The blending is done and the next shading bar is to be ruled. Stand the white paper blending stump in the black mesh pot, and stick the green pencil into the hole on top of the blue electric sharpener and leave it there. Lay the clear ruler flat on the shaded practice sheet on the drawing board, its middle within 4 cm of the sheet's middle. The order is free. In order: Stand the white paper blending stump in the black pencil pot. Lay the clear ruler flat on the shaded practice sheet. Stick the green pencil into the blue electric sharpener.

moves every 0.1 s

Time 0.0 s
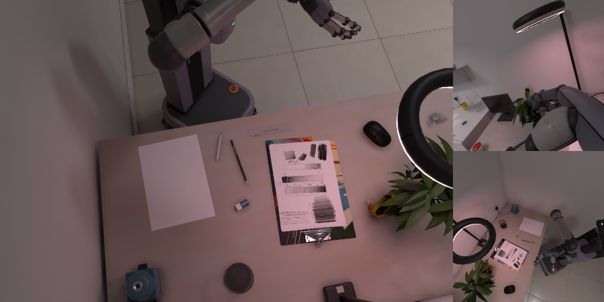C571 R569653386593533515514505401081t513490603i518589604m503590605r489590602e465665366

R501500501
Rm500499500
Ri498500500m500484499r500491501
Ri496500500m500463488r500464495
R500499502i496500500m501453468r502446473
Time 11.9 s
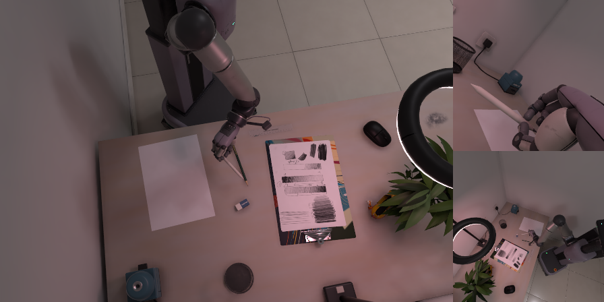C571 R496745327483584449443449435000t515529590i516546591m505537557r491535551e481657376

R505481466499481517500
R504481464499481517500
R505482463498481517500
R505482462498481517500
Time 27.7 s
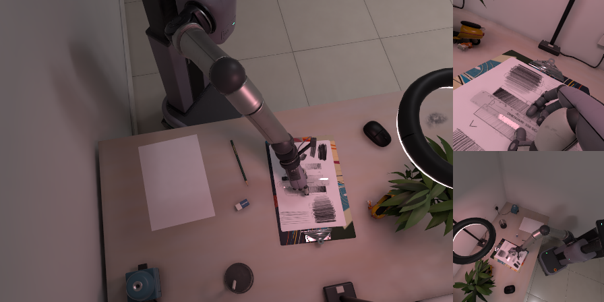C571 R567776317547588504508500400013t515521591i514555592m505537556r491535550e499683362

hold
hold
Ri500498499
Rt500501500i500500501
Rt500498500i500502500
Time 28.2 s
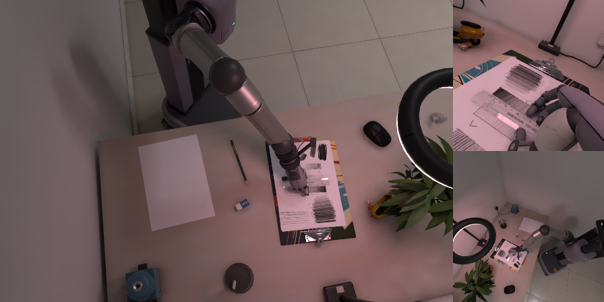C571 R567776317547588504508500400013t514521591i514555592m505537557r491535550e499683362

Rt500496500i500503500
Rt499495500i499506499
Rt499498500m500500503r500499503
Rm500499504r500499504
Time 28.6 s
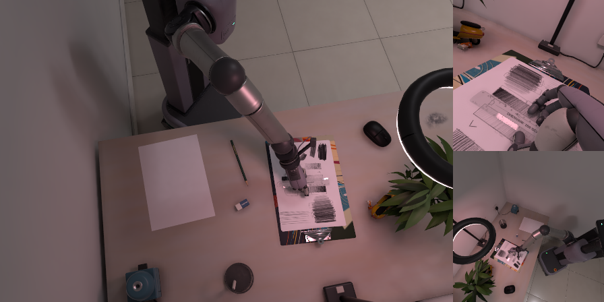C571 R567776317547588504508500400019t514517591i514560592m505537557r491534550e499683362

Rm500499504r500500504
R499495502m500500503r500500503e496498499
R497488503500501500500
R492481505500506500500
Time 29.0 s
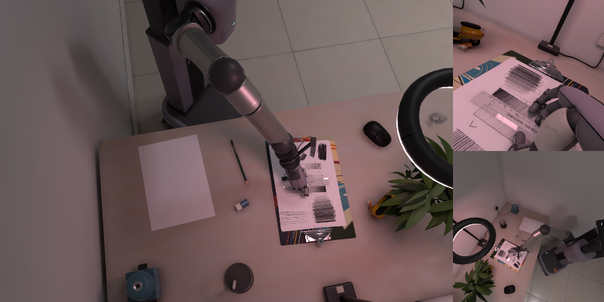C571 R567775317547588504508500400019t514517591i514561591m505537562r491534555e499683362

R486477507500513500500
R479477510500519500500
R473478512500523500500
R467481514499524500500
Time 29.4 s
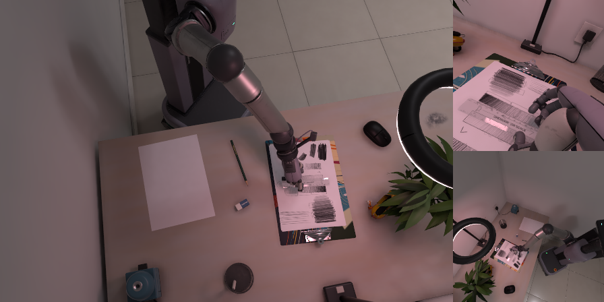C571 R561768319547588495490500400019t514517591i514561591m505537562r491534555e498674367

R463484516499525500500
R459487518499525500500
R456489519500525500500
R454492520500525500500
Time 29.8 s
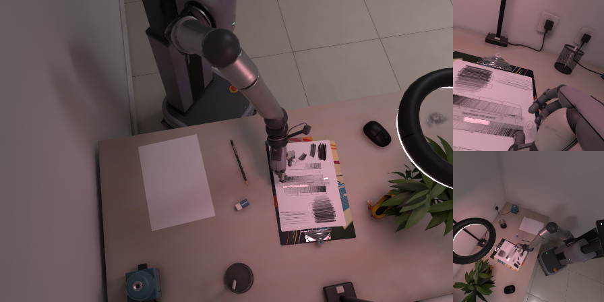C571 R548763324544588482463499407019t514517591i514561591m505537562r491534555e495667372

R452495520500526500500
R452498520500526500500
R453500520500526500500
R454502520500525500500
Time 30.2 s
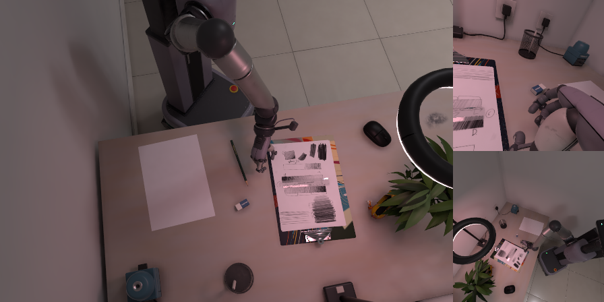C571 R532762329538587470438500422019t514517591i514561591m505537562r491534555e492663374

R456505519500525500500
R460508517499525500500
R463511515499525500500
R468514513500525501500
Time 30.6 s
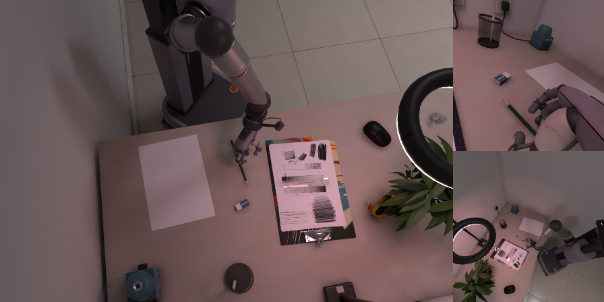C571 R518765335528587460418500442019t514517591i514561591m505537562r491534555e492662375

R473516511500525500500
R480518509500522500500
R487519506500516500500
R492516503
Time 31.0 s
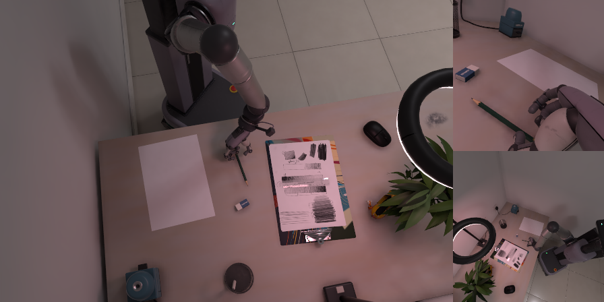C571 R510771337517587454406500465019t514517591i514561591m505537562r491534555e495666372

R496510502500504500500
hold
hold
hold
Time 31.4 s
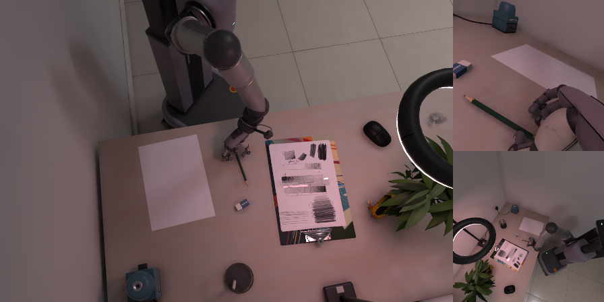C571 R509773338516587454405500468019t514517591i514561591m505537562r491534555e496669371

R501505500t501505499i501496500
R502511500t500503499i500498499
R502513500t500504499i500496499m500500498r500500498
R501512500t500499500i500499500m500500501r500500501
